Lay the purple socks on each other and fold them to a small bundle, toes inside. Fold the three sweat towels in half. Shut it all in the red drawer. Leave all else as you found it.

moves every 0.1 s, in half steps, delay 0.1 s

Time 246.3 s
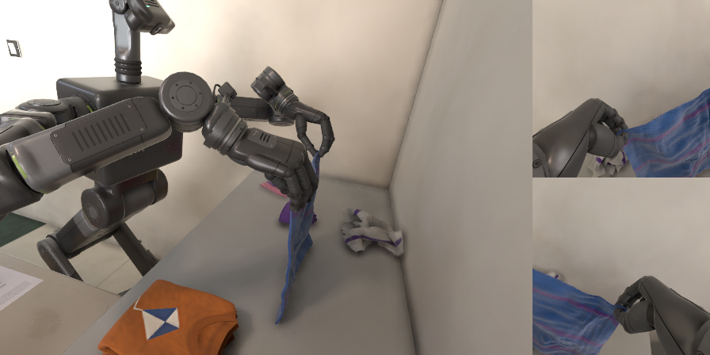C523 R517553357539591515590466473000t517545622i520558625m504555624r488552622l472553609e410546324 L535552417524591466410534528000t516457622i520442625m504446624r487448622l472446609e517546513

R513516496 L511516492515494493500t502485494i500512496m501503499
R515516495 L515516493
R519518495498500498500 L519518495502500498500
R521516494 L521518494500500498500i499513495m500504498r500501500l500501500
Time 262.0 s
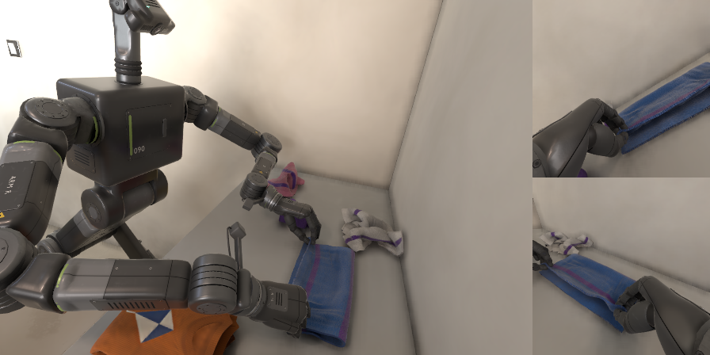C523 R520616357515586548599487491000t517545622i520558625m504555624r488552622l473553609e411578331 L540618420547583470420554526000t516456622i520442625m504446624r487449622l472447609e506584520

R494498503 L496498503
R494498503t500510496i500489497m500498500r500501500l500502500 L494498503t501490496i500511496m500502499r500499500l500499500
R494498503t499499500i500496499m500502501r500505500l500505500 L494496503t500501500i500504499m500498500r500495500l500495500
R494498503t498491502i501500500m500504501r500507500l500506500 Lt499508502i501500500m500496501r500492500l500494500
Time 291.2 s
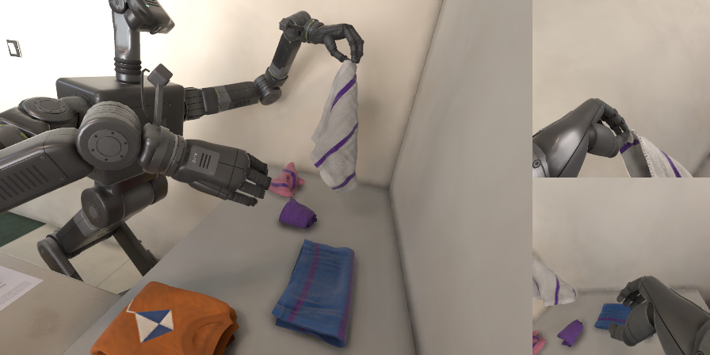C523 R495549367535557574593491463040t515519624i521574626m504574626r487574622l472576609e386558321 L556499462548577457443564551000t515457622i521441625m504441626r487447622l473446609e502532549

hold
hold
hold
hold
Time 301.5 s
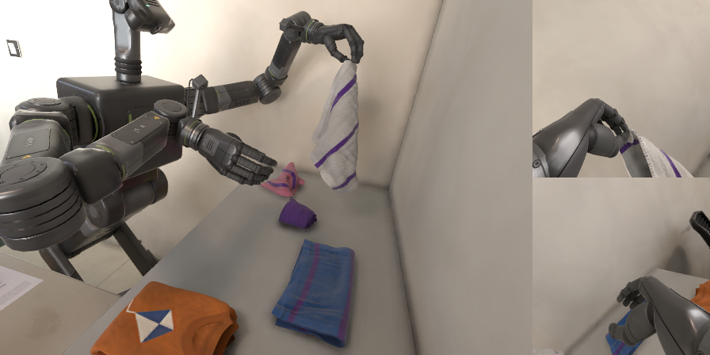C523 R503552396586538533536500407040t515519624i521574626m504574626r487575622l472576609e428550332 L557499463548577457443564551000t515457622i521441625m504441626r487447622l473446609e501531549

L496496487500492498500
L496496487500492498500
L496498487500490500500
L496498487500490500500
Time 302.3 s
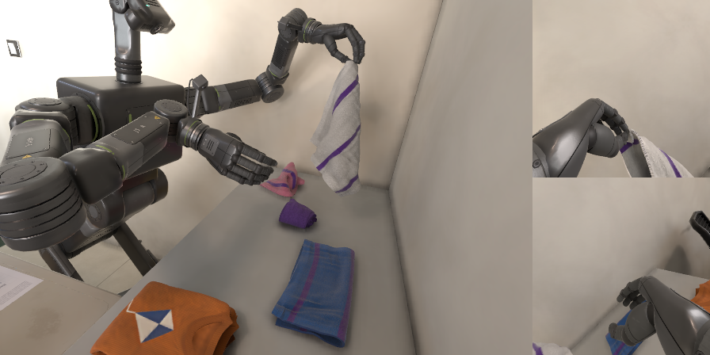C523 R503552396586538533536500407040t515519624i521574626m504574626r487575622l472576609e429550332 L557499458553577464436564543000t515457622i521442625m504441626r487447622l473446609e504529544

L497498480502488500500
L497496480500486498500
L495496481500486498500
L495496481500484500500
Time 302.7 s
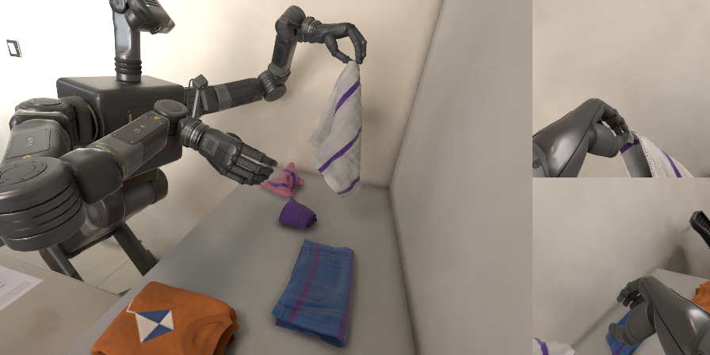C523 R503552396586538533536500407040t515519624i521574626m504574626r487575622l472576609e429550332 L557499454556577469433564537000t515457622i521442625m504441626r487447622l473446609e506526539

L496498478500484500500
L496498476500484500500t503484493
L496496476500484500500i499511496
L496496476500484500500
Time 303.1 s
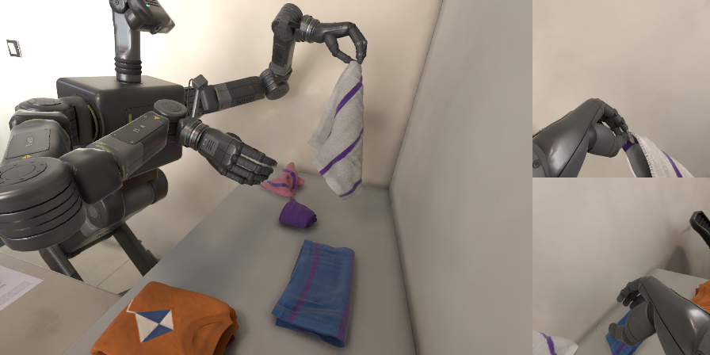C523 R503552396586538533536500407040t515519624i521574626m504574626r487575622l472576609e429550332 L557499450559577475429564530000t515456622i521442625m504447623r487447622l473446609e509523533

L498496478500484500500r500501500
L496498478500484498500i499512496
L496498476500482500500
L496498476500482500500
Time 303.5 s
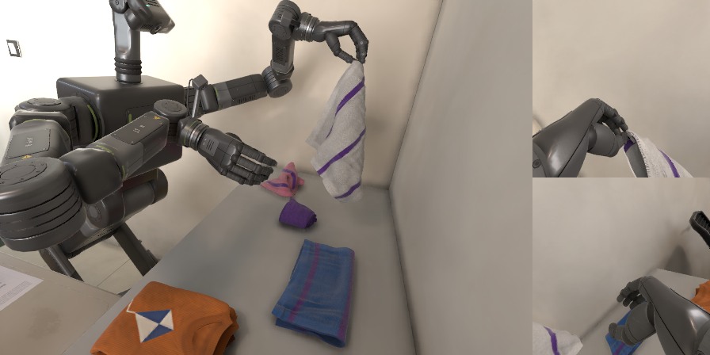C523 R503552396586538533536500407040t515519624i521574626m504574626r487575622l472576609e429550332 L557499446562577482426564521000t515455622i521442625m504448623r487448622l473446609e511520526

L498496476502482500500
L498498476502484498500t503485494
L496496476500484500500
L496498476500484500500m500502499l500501500
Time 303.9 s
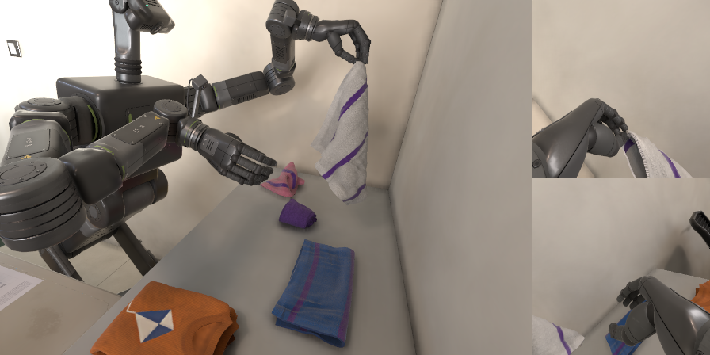C523 R503552396586538533536500407040t515519624i521574626m504574626r487575622l472576609e429550332 L557499441563577490425564513000t514455622i521442625m504448623r487448622l473446609e512517517

L498496478500482500500t503485493i499513495r500501500
L498498478500484500500e497480460
L496498478500484500500m500502500
L496498478500484498500
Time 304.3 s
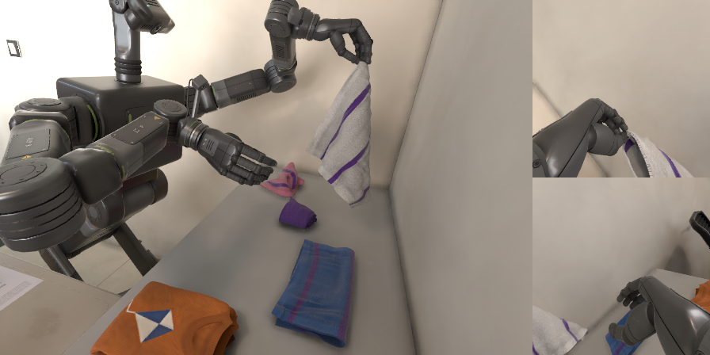C523 R503552396586538533536500407040t515519624i521574626m504574626r487575622l472576609e429550332 L557499437564577497423564504000t514454622i520441626m504449623r487449622l473447609e511514509

R498496500 L497496480500484498500
L499496480500486500500t503485493i500514495l500501500
L499496480500486500500
L497498482500486500500
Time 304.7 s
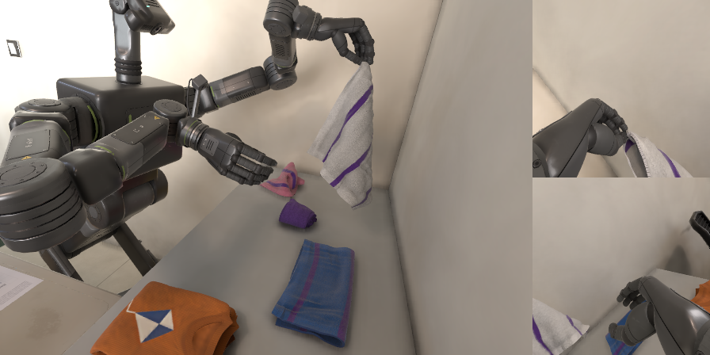C523 R503551396586538533536500407040t515519624i521574626m504574626r487575622l472576609e429550332 L557499433564577504423564496000t514454622i521441626m504449623r487449622l472447609e511511501

L497498482500486500500t503485493
L497498484500486498500
L497498484500488498500
L497498484500488500500
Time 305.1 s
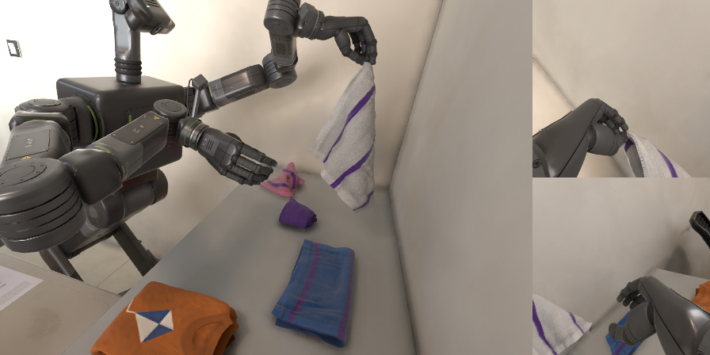C523 R503551396586538533536500407040t515519624i521574626m504574626r487575622l472576609e429550332 L557499430564576510424565488000t514454622i521442626m504449624r487449622l473448609e509510494

L498496486500490500500
L498498488500490500500
L498498488500490500500
L498498490500490500500
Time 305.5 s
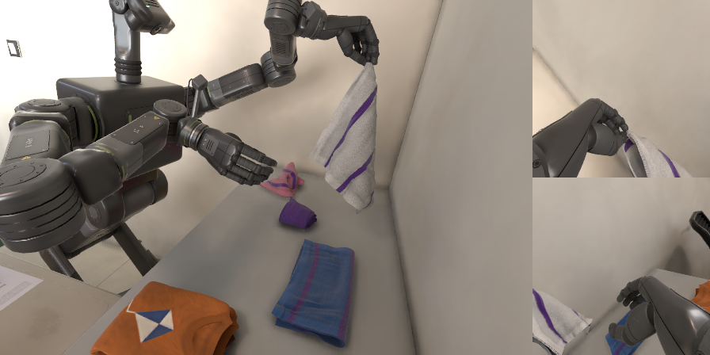C523 R503551396586538533536500407040t515519624i521574626m504574626r487575622l472576609e429550332 L557499427563577515425564483000t514454622i521442626m504449624r487449622l473448609e508509488

L498496490500492500500
L499496492500494498500
L499498496500496498500
L498498500
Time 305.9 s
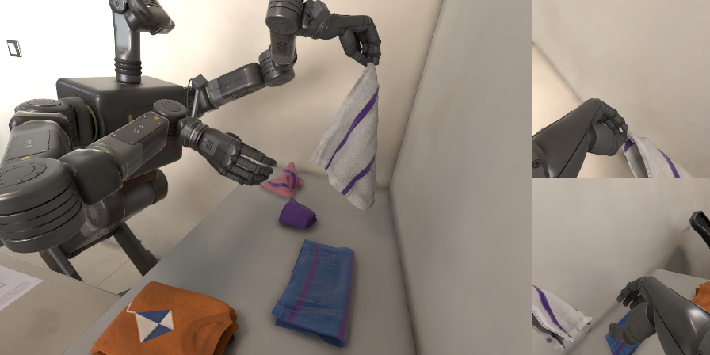C523 R503551396586538533536500407040t515519624i521574626m504574626r487575622l472576609e429550332 L557499425562576518427565479000t514454622i521442626m504449624r487449622l473448609e507508484

hold
hold
hold
hold
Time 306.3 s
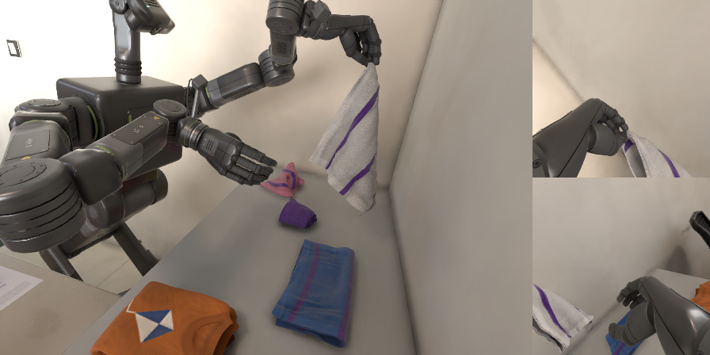C523 R503551396586538533536500407040t515519624i521574626m504574626r487575622l472576609e429550332 L557499425562576518427565479000t514454622i521442626m504449624r487449622l473448609e507508484

hold
hold
hold
hold
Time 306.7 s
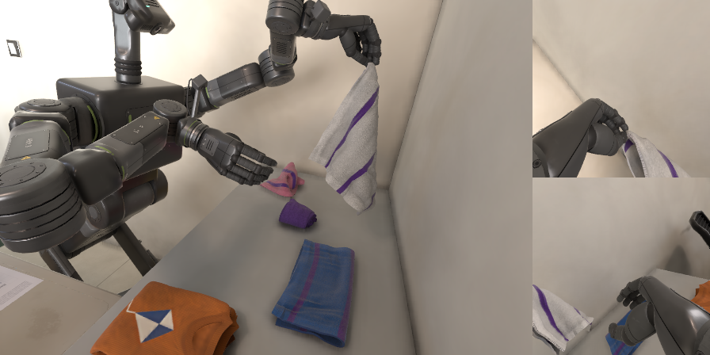C523 R503551396586538533536500407040t515519624i521574626m504574626r487575622l472576609e429550332 L557499425562576518427565479000t514454622i521442626m504449624r487449622l473448609e507508484

hold
hold
hold
hold
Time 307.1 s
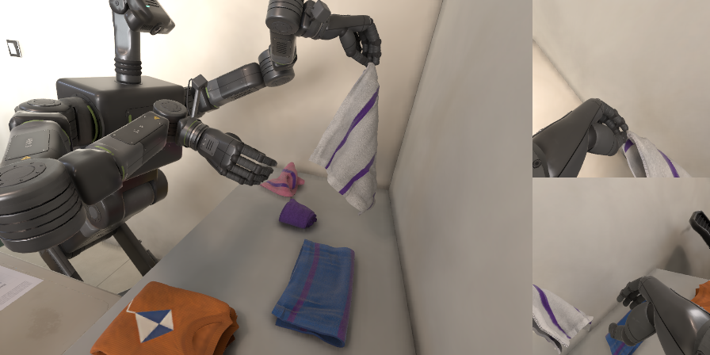C523 R503551396586538533536500407040t515519624i521574626m504574626r487575622l472576609e429550332 L557499425562576518427565479000t514454622i521442626m504449624r487449622l473448609e507508484

hold
hold
hold
hold
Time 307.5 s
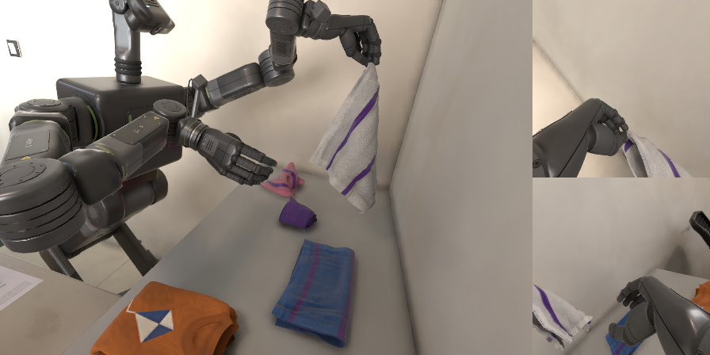C523 R503551396586538533536500407040t515519624i521574626m504574626r487575622l472576609e429550332 L557499425562576518427565479000t514454622i521442626m504449624r487449622l473448609e507508484

hold
hold
hold
hold
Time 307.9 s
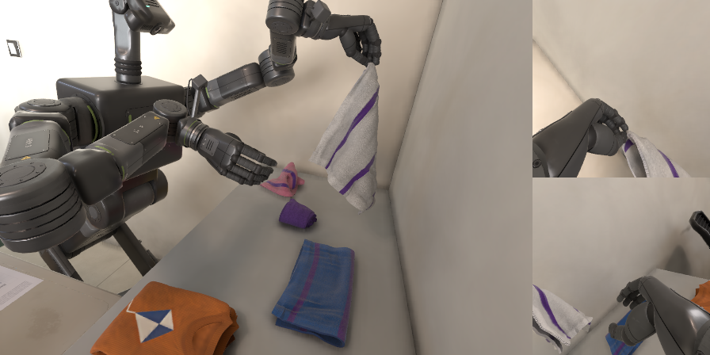C523 R503551396586538533536500407040t515519624i521574626m504574626r487575622l472576609e429550332 L557499425562576518427565479000t514454622i521442626m504449624r487449622l473448609e507508484

hold
hold
hold
hold
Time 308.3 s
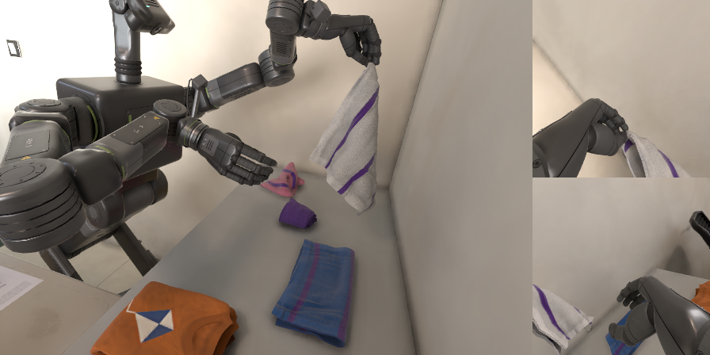C523 R503551396586538533536500407040t515519624i521574626m504574626r487575622l472576609e429550332 L557499425562576518427565479000t514454622i521442626m504449624r487449622l473448609e507508484

hold
R503498508
R509498515502502500500t500501500i500499500m500499500
R514500520
R514500524500504498500r500499500l500499500
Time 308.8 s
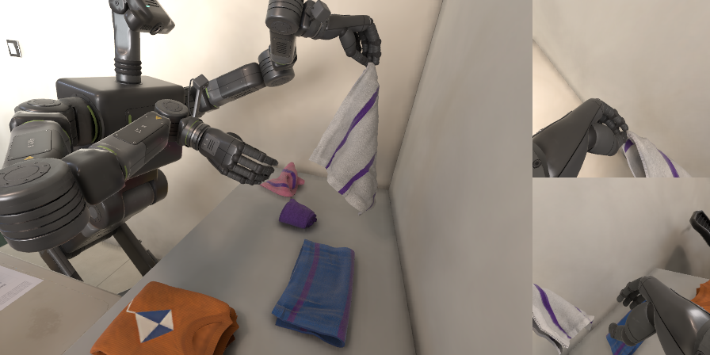C523 R504551397587537533536500407040t515520624i521574626m504574626r487575622l472576609e432550334 L557499425562576518427565479000t514454622i521442626m504449624r487449622l473448609e507508484

R516500526500504498500e535496525
R519498527500504498500t500501500i500499500m500499500
R521498529502504498500
R521498531502504498500r500499500l500499500
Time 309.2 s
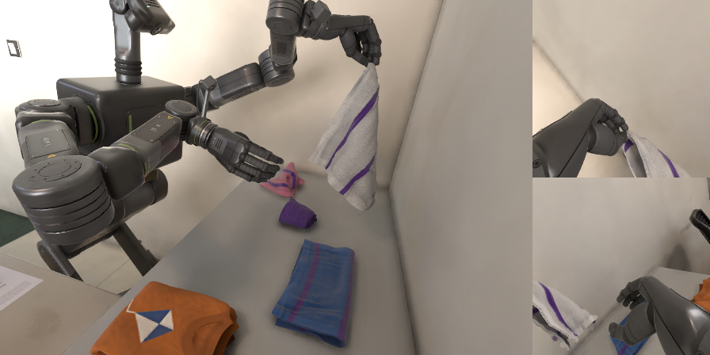C523 R508552402588536531533500406038t515520624i521573626m504573625r487574622l472576609e439550339 L557499425562576518427565479000t514454622i521442626m504449624r487449622l473448609e507508484

R522500533502504498500t500505499i500497499m500498499
R522500535500504498500t500502500i500498500m500498500r500498500l500498500e537514538
R522500535500504498500t500505499i500497499e538526544
R524498534501504496500t500500501i500499500r500498500e534534543
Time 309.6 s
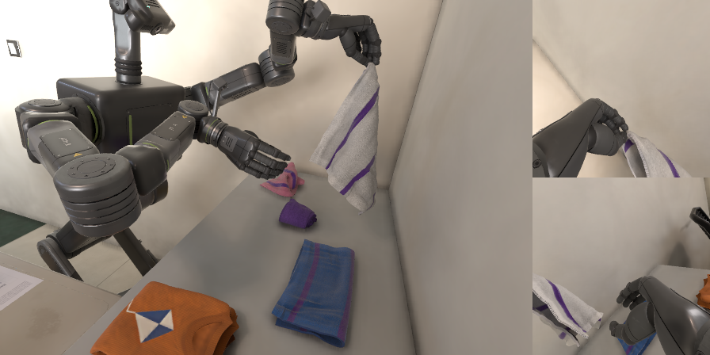C523 R513552408589535529531500405033t515523624i521571625m504571625r487572622l472574609e446553347 L557499425562576518427565479000t514454622i521442626m504449624r487449622l473448609e507508484

R524500534501506496500t500505500i500498500m500499500e534526543
R524498534t500498501i500502501l501499500
R522500533500504498500t500499500i500500501
R521500531500504498500t500498500m500499500r500499500l500498500
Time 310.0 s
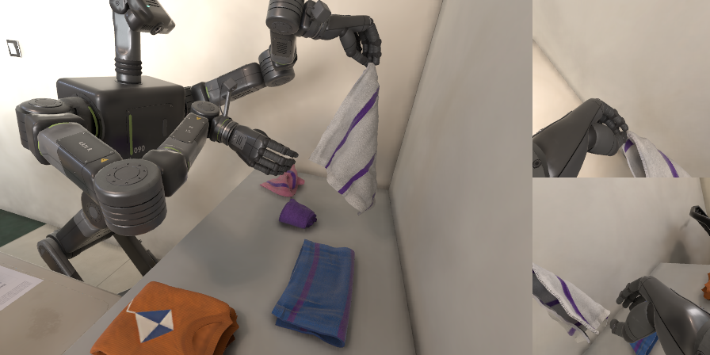C523 R519552415591533526528500404030t515525625i521570625m504570625r487571622l472573609e453556355 L557499425562576518427565479000t514454622i521442626m504449624r487449622l473448609e507508484

R519500529502504498500i500499500
R519498527502504498500t500501500i500499500m500499500
R516498526502504498500e517494530
R514498522500504498500i500498500r500499500
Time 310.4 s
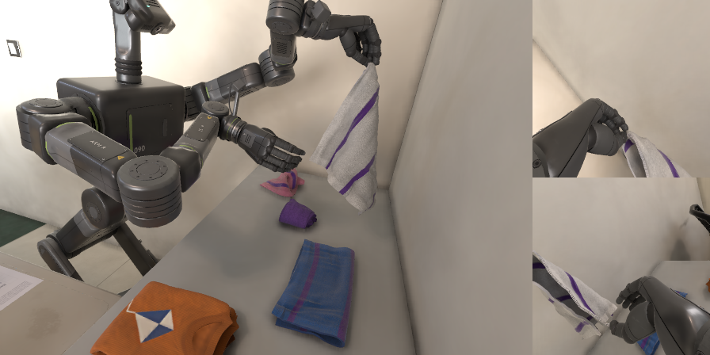C523 R523552420592532524525500403030t515524624i521569626m504569625r487570622l472572609e457556362 L557499425562576518427565479000t514454622i521442626m504449624r487449622l473448609e507508484

R511498518i500499500m500499500
R511500516
hold
R501498504
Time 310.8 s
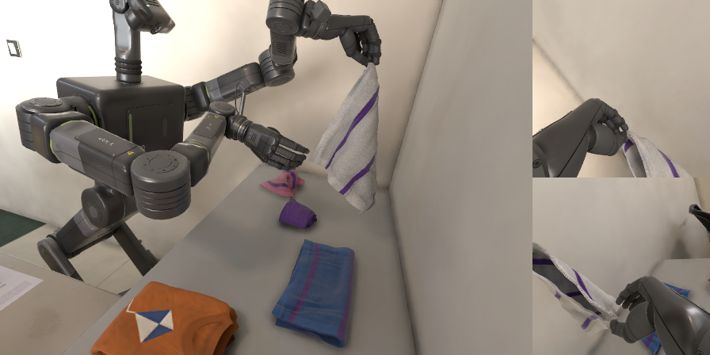C523 R526553424592531522523500403029t515525625i521568626m504568625r488569622l472572609e459555366 L557499425562576518427565479000t514454622i521442626m504449624r487449622l473448609e507508484

hold
hold
hold
hold
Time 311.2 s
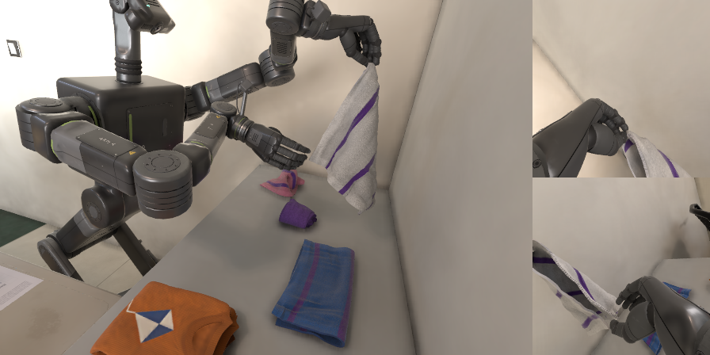C523 R526553424592531522523500403028t515525625i521568626m504568625r488569622l472572609e459555366 L557499425562576518427565479000t514454622i521442626m504449624r487449622l473448609e507508484

R500498500
R504500499502502498500
R508502499
R510504500e501516506
R512502498e501520506
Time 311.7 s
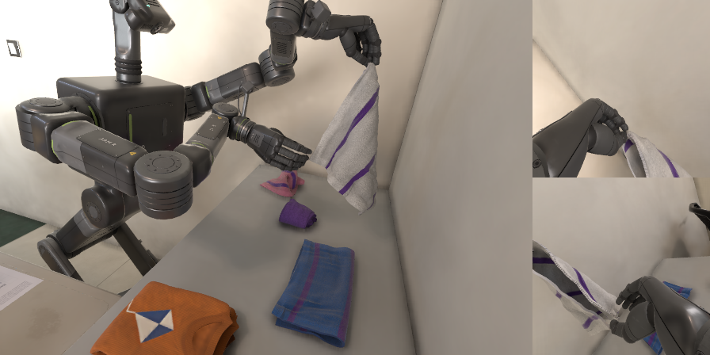C523 R528553424593530522523500403028t515525625i521568626m504568625r488569622l472572609e459557367 L557499425562576518427565479000t514454622i521442626m504449624r487449622l473448609e507508484

R514502498e499522506
R514502498
R514502498
R513502496
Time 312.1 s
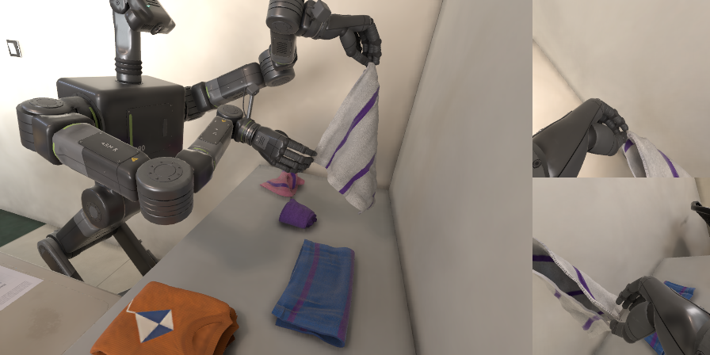C523 R531554424593530522523501403028t515525625i521568626m504568625r488569622l472572609e459560367 L557499425562576518427565479000t514454622i521442626m504449624r487449622l473448609e507508484

R515500495
R515500495
R513500496
R510500496
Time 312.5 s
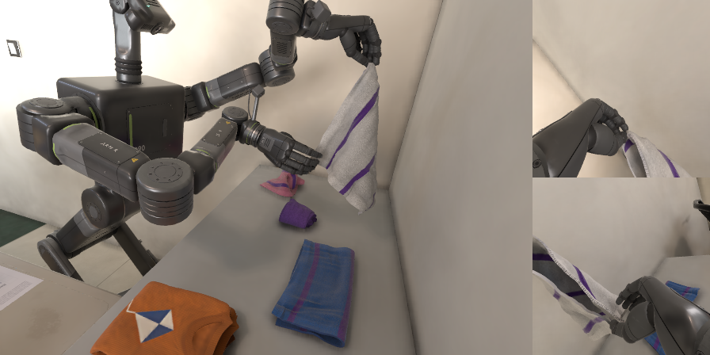C523 R535555423593530522523501403028t515525625i521568626m504568625r488569622l472572609e459560368 L557499425562576518427565479000t514454622i521442626m504449624r487449622l473448609e507508484

R508498497
hold
hold
hold
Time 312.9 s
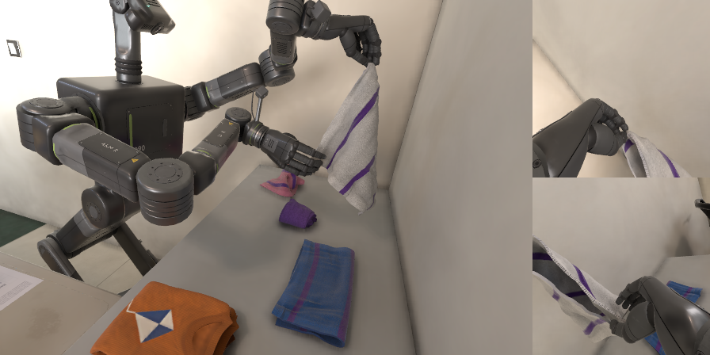C523 R536555423593530522523501403028t515525625i521568626m504568625r488569622l472572609e459560368 L557499425562576518427565479000t514454622i521442626m504449624r487449622l473448609e507508484

Rt500501500i500498500r500498500l501497500
R496498501t500505499i500496499m500499500r500493500l501492500
R496498503t500502500m500498500r500497500l500498500
R497498505t500503500m500499500r500495500l500495500
R497498505t500508498i500495499m500498499r500497500l500497500
R497498505t500504500i500497500m500495500r500495500l500494500
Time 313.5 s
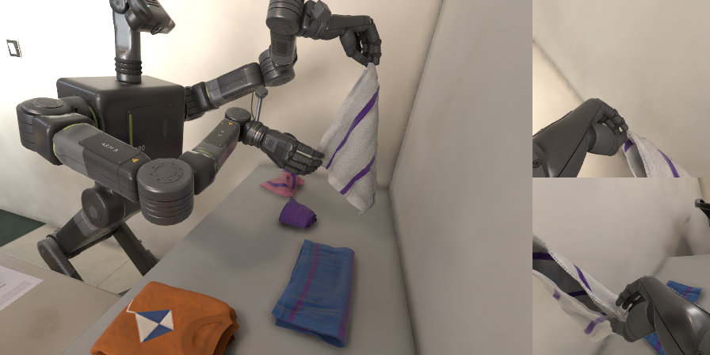C523 R536555423593530522523501403023t515528624i521564625m504567625r487564622l472566610e459560368 L557499425562576518427565479000t514454622i521442626m504449624r487449622l473448609e507508484

R497498505t500503500
Rt500501501i500498501r500495500l500495500
R496498503t500502501i500497501m500495500
R496498503t500503500i500496500m500495500r500495500l500495500
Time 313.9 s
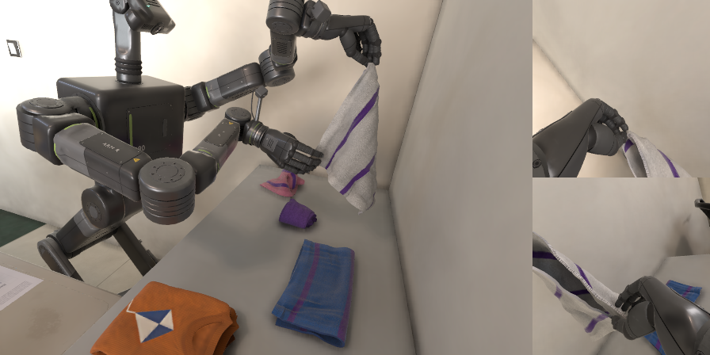C523 R536555424593530522523501403014t515533624i521561625m504562625r487558622l472560610e459560369 L557499425562576518427565479000t514454622i521442626m504449624r487449622l473448609e507508484

R496498503t500504500i500494500m500495500r500494499l500494500
R496496503t500505500i500494500m500495500
Ri500495500m500495500r500494500l500494500
Rt499505500i500494500m500495500r500495500l500495500
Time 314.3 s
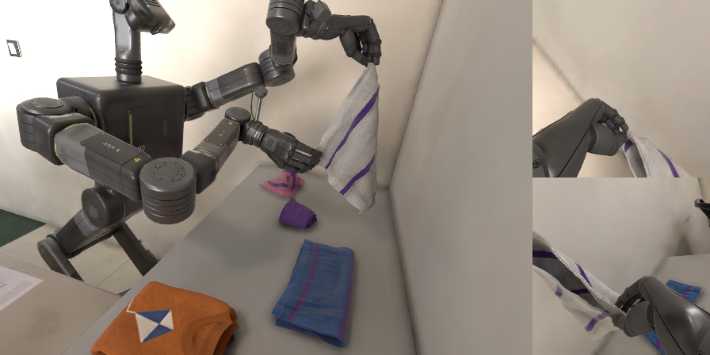C523 R535555425593530522523501403004t516537625i521555626m504556625r487552621l472554610e460560369 L557499425562576518427565479000t514454622i521442626m504449624r487449622l473448609e507508484

Rt499506500i500493499m500494500
Rt499507499i500493498m500494499r500497500
Rt500505499m500493499
Rt501514496i499492498m501496498
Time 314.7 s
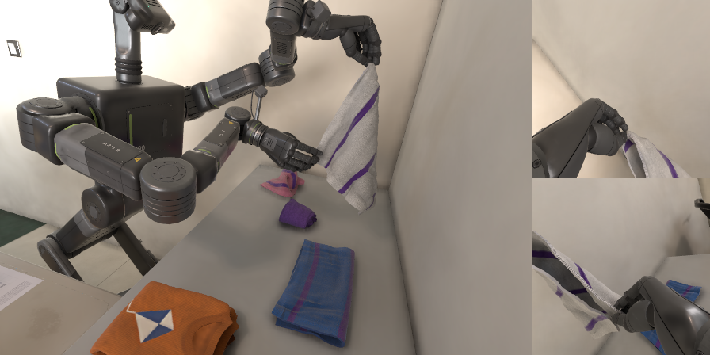C523 R535555425593530522523501403001t515536626i522551626m504552626r487547622l472549610e460560369 L557499425562576518427565479000t514454622i521442626m504449624r487449622l473448609e507508484

Rt502524492i498489496m501494497
Rt503532487i498485493m501492495
Ri498484493
hold
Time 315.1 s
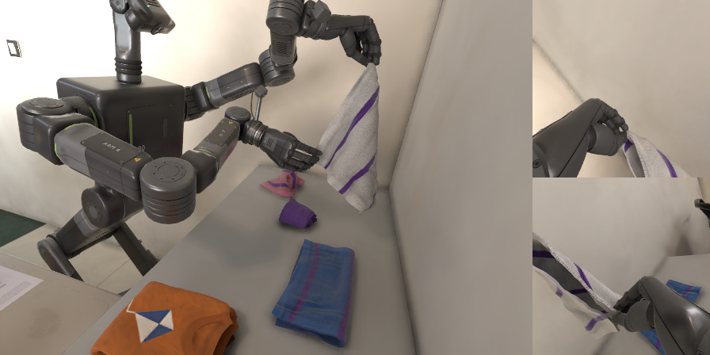C523 R535555425593530522523501403000t513537626i518552626m504551626r487547622l472549610e460560369 L557499425562576518427565479000t514454622i521442626m504449624r487449622l473448609e507508484

Rm501492496
hold
hold
hold
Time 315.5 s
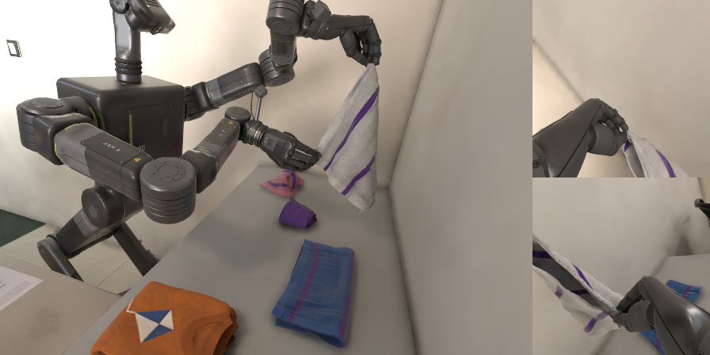C523 R535555425593530522523501403000t513537626i517552626m504551626r487547622l472549610e460560369 L557499425562576518427565479000t514454622i521442626m504449624r487449622l473448609e507508484

hold
hold
hold
hold
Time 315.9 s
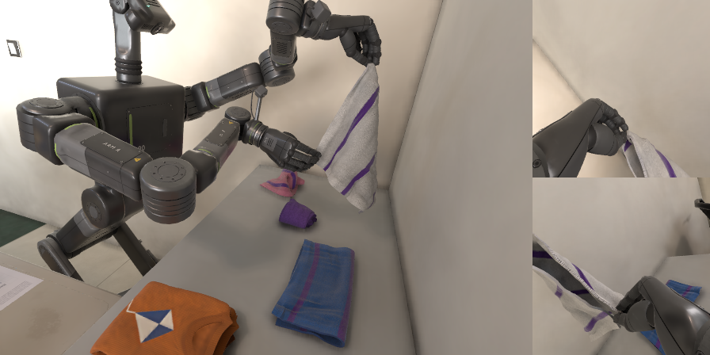C523 R535555425593530522523501403000t513537626i517552626m504551626r487547622l472549610e460560369 L557499425562576518427565479000t514454622i521442626m504449624r487449622l473448609e507508484

hold
hold
hold
hold
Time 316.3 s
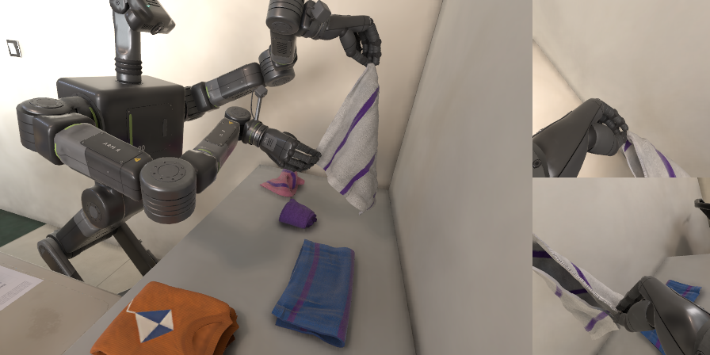C523 R535555425593530522523501403000t513537626i517552626m504551626r487547622l472549610e460560369 L557499425562576518427565479000t514454622i521442626m504449624r487449622l473448609e507508484

hold
hold
hold
hold
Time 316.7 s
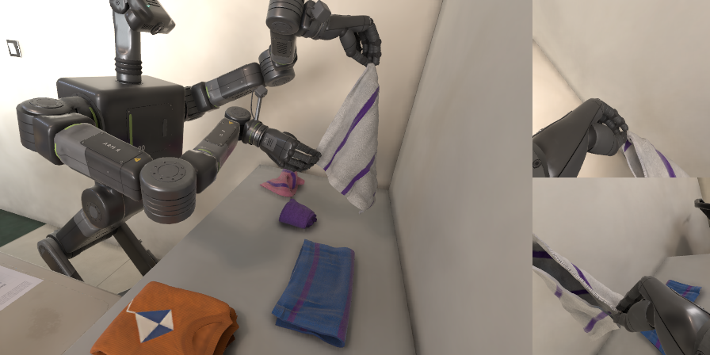C523 R535555425593530522523501403000t513537626i517552626m504551626r487547622l472549610e460560369 L557499425562576518427565479000t514454622i521442626m504449624r487449622l473448609e507508484

hold
R493496493498498500500 L494498501498502502500
R490494488494496503500 L492498501498504502500
R489490482492494503500 L492496503498504502500
R487488482492494503500e489486471 L490496504498506502500
R486488478494494503500e487484470 L491498506496506503500
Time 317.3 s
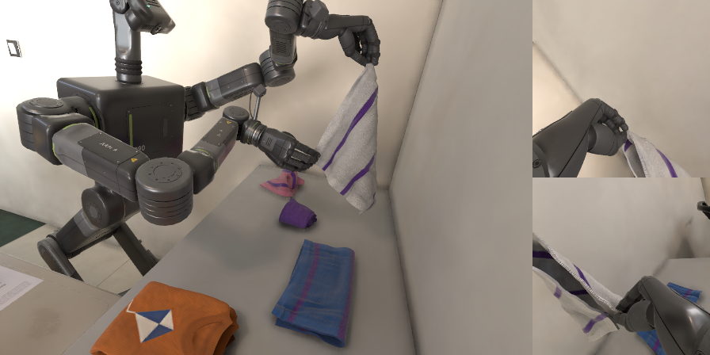C523 R534554422592533523525497403000t513537626i517552626m504551626r487547622l472549610e458559365 L556499425561577516425563480000t514454622i521442626m504449624r487449622l473448609e507508486

R486490480492494503500 L490498504496506503500
R486490476492492503500 L488500504496506503500
R486488476490492504500 L488500504497508505500
R485486474490490504500 L489500506497508505500
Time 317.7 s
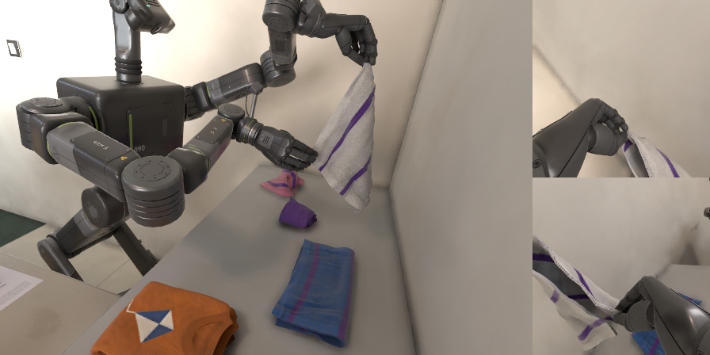C523 R532553418590536526530493405000t513537626i517552626m504551626r487547622l472549610e455557359 L555499426560579511423561482000t514454622i521442626m504449624r487449622l473448609e508509488

R484486474490490504500 L489500506497508505500
R483486472491490506500 L487500506497508505500
R483486472491490506500e476482464 L487500506497510505500
R483486472489490506500e473480462 L487500506497510505500e504502522
